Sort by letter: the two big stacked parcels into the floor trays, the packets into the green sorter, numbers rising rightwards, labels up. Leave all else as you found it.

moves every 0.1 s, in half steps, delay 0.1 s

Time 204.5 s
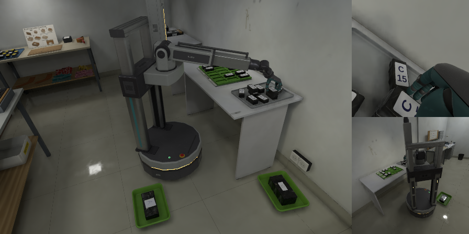C534 R669696606500600500598500522050t515515622i521580623m504580623r488582620l472582606e619643602

Rt500507500i500495500m500494500r500495500l500496501
Rt500494500i500499500m500500499r500495500l500496501
Rt500499499i500497500m500500499r500495500l500496500
Rt500505498i500495499m500498499
Rt500511497i500492499m500495499r500499499l500499500
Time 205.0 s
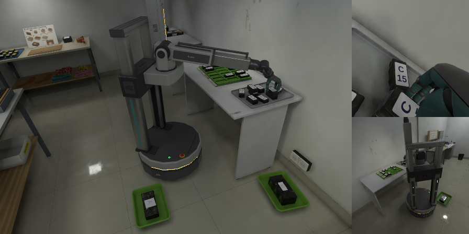C534 R669696606500600500598500522043t515516622i521574623m504575622r488572620l472573608e619643602

Rt500511498r500496499l500498500
R498490499i500492499m500495499l500496500
R498474499t500511498r500497500
R485462512502496501500m500496500
R465460532502486501500m500497500
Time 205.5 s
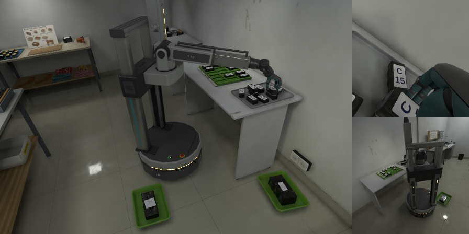C534 R668693607500600500598500522040t515517622i521572623m504572622r488571620l472569608e618641602

R442462556500474500500
R423470575500464500500
R410480587502456501500
R404486591502450501500
R403490593502446501500
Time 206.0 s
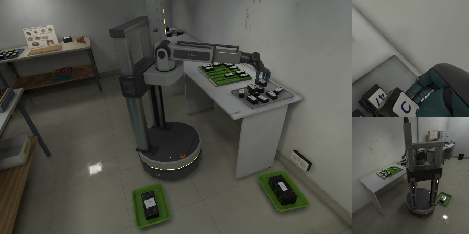C534 R650685625501600500586499550040t515517622i521572623m504572623r488571620l472568608e605633611

R403494593502444501500
R403498593501444503500
R403498593501444503500
R403498593501442503500
R404500591502442501500
